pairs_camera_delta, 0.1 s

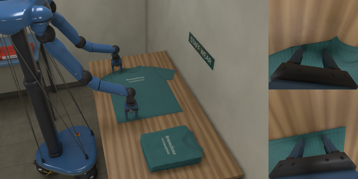R -20 197 1977, 3 79 62, -98 15 -15, 62. L -154 -165 2458, 4 79 61, 98 -16 15, 62. Base. Camera 1389, -3 -79 -61

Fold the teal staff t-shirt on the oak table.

R: position x=+1 y=+2 z=+1 | L: position x=-1 y=+2 z=+2 rotation rx=-0.1 ry=-0.1 rz=+0.2 grip=+1 | base forward=+0 left=+0 turn_left=+0.0
